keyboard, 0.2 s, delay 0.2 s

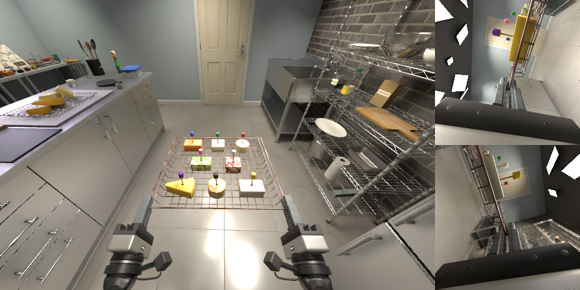R 191 374 206, 1 -9 100, 3 -100 -9, 7. L -191 374 207, 0 -9 100, -1 100 9, 7. Base. Head 0 40. Camera 455, 0 64 77, 100 0 0

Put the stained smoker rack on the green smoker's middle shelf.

R> x7 L> x7 B -19 1 -2.8
